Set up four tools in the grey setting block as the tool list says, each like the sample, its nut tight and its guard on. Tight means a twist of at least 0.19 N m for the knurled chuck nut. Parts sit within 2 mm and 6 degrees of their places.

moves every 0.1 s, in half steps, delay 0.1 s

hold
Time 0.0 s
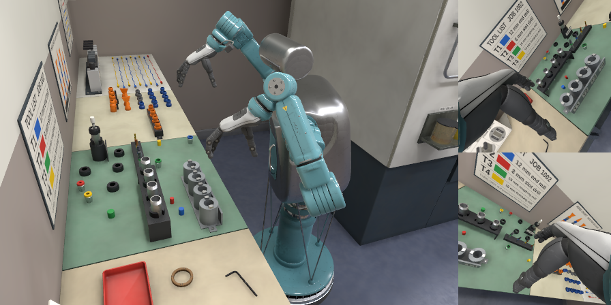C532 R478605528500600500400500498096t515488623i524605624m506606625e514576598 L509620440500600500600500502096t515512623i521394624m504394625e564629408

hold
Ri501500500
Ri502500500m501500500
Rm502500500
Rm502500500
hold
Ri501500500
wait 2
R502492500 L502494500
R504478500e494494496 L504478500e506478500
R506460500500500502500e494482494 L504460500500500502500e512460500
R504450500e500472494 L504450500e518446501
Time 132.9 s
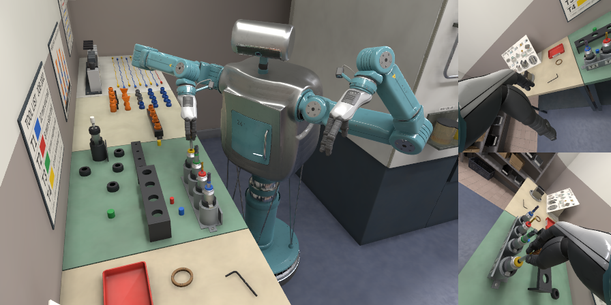C532 R474643501500600500506500400001t515538624i524554626m506555625e422599578 L576608439500600500565500576096t515512623i521394624m504394625e640614463

R498516500
hold
hold
hold
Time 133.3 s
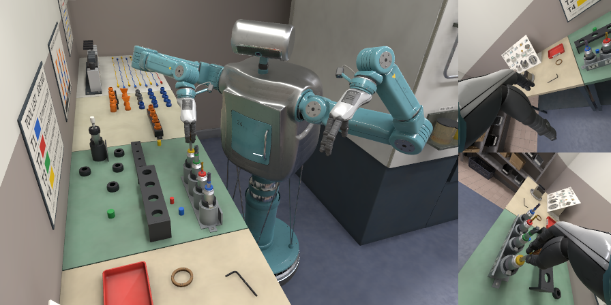C532 R474645501500600500506500400001t515538624i524554626m506555625e421600578 L576608439500600500565500576096t515512623i521394624m504394625e639614463

R500500500
R500502500
R500512500t499505498
R502522502
R502528502
R502530502
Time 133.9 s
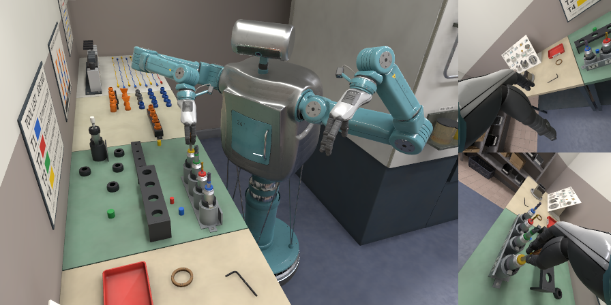C532 R474648501500600500507500400001t515538624i524554626m506555625e421602578 L576608439500600500565500576096t515512623i521394624m504394625e640614463

R502524502e498506500
R500516500
hold
hold
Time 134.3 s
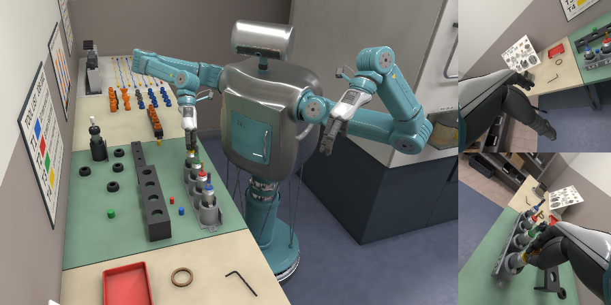C532 R474652501500600500507500400001t515538624i524554626m506555625e421603578 L576608439500600500565500576096t515512623i521394624m504394625e639614463

hold
Rt500504499m500498499
R500498500t500501500i500499500m500499500
Rt500499500i500501500m500501500
Rt500499500i500502500m500502500
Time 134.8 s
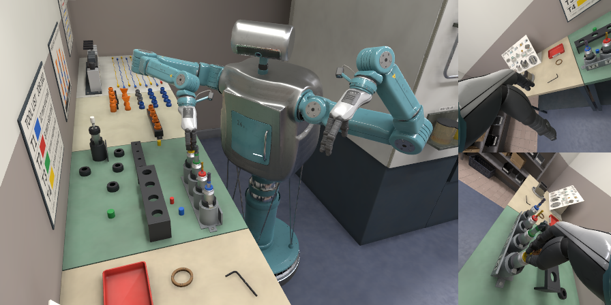C532 R474652501500600500506500400003t514537624i524554626m506555626e421603578 L576608439500600500565500576096t515512623i521394624m504394625e639614463

Rt500498500i500502500m500502500
Rt500498500i500503500m500503500
Rt500495500i500507500m500506500
Rt500494500i500508500m500507500
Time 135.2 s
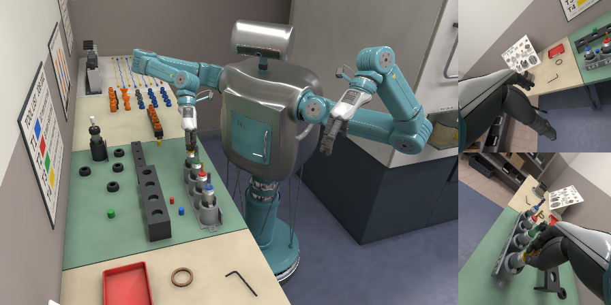C532 R474652501500600500506500400009t514535624i524558626m506559626e421603578 L576608439500600500565500576096t515512623i521394624m504394625e639614463

Rt501495500
hold
hold
R500488500t500496500i500504500m501504500
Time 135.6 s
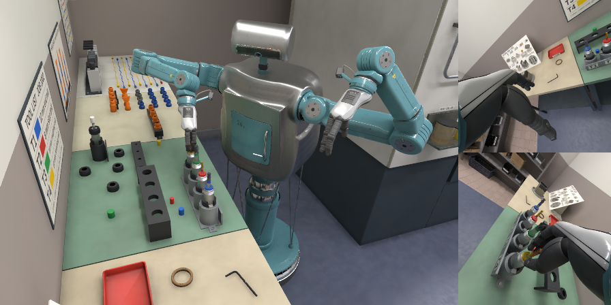C532 R474652501500600500506500400019t515530624i524564626m506564626e421603578 L576608439500600500565500576096t515512623i521394624m504394625e639614463

R500474500t500490500i500509500m501509500
R498454500t500486500i500514500m500514500
R494442502500504500500
R480442501500512500500t500493500
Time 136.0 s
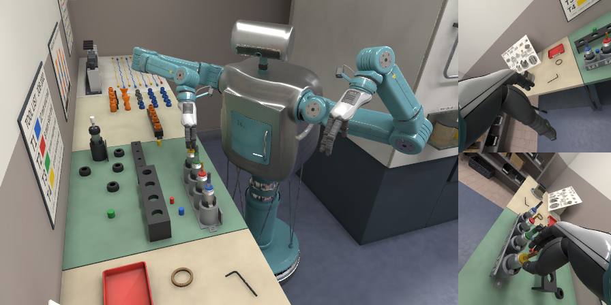C532 R474645501500600500506500400041t515519624i524575626m506575626e421599579 L576608439500600500565500576096t515512623i521394624m504394625e639614463

R464454503500518500500
R446472504500526500500
R434484503500534500500e499492530
R426498503500538500500e499494530
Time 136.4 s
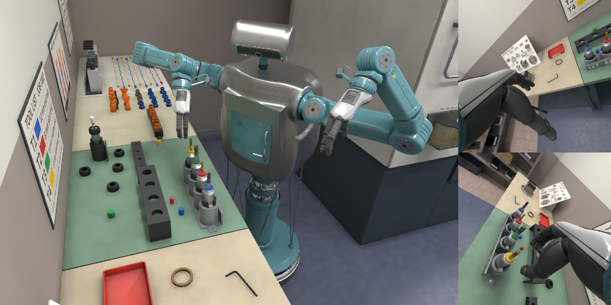C532 R463637502500600500487500401049t515515624i524579626m506579626e421597584 L576608439500600500565500576096t515512623i521394624m504394625e639614463

R424504503500538500500
R424512505500540500500
R424516505500540500500
R424520503500538500500
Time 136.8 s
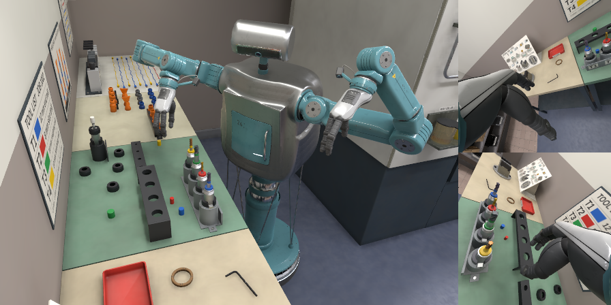C532 R447639503501600500460500409049t515515624i524579626m506579626e420598589 L576608439500600500565500576096t515512623i521394624m504394625e640614463

R424520503502538502500
R426522503500538502500
R426526505500540500500
R424528505500540500500
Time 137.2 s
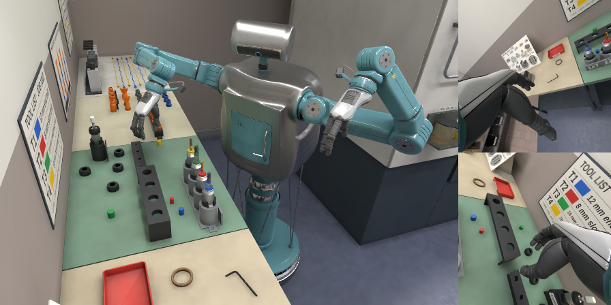C532 R433643503500600500439500421049t515515624i524579626m506579626e419601591 L576608439500600500565500576096t515512623i521394624m504394625e640614463

R424528503500538502500e498506502
R426530503500538502500
R426532503500538502500
R424534505500538500500
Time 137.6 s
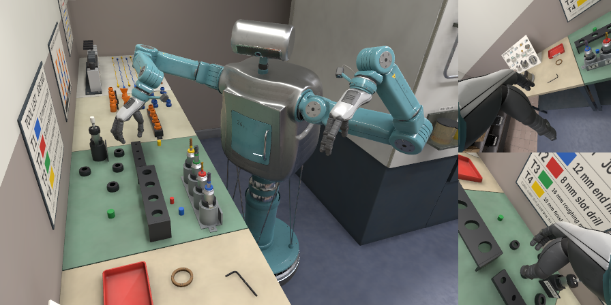C532 R415650504500600500417500444049t515515624i524579626m506579626e419603590 L576608439500600500565500576096t515512623i521394624m504394625e640614463

R424534503500538500500
R424536505500540502500
R424538505500540502500
R426538503500538502500
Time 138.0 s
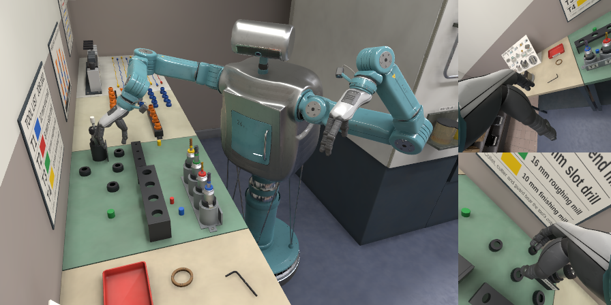C532 R399657505500600500404500470049t515515624i524579626m506579626e418607586 L576608439500600500565500576096t515512623i521394624m504394625e640614463

R426542503500538500500e501512470
R426544503500538500500
R424544503500538502500
R428548503500536502500
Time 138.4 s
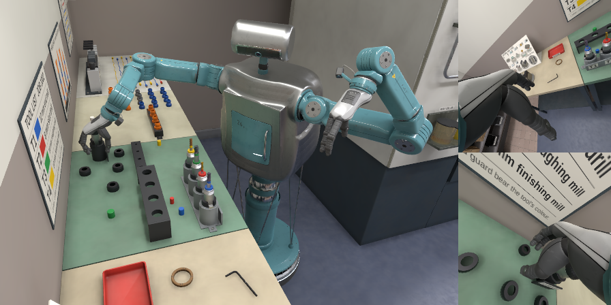C532 R383666506501600500400501498049t515515624i524579626m506579626e419611579 L576608439500600500565500576096t515512623i521394624m504394625e640614463

R436552503500532502500
R456552502500522502500
R476546501500514502500
R490530500
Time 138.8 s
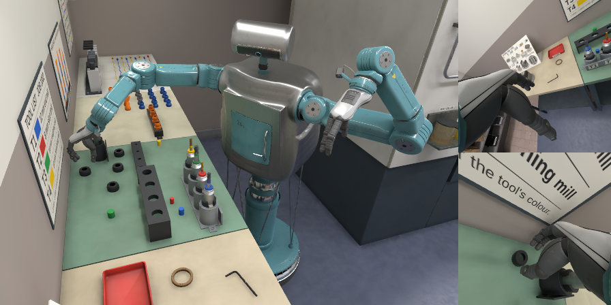C532 R373677507500600500401500516049t515515624i524579626m506579626e420617572 L576608439500600500565500576096t515512623i521394624m504394625e640614463

R498516500
hold
R500502500
hold
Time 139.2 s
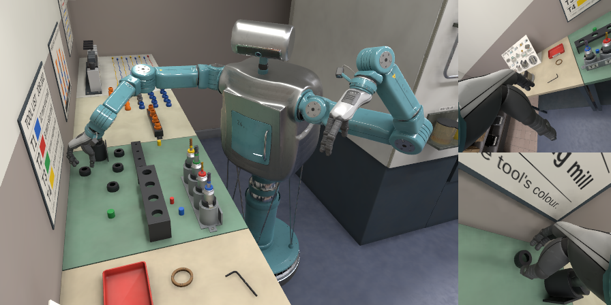C532 R373679507500600500401500516049t515515624i524579626m506579626e420618572 L576608439500600500565500576096t515512623i521394624m504394625e640614463

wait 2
R500508500
R500518500
R500530500
R500534498t500504500i500496500m500497500e502508494
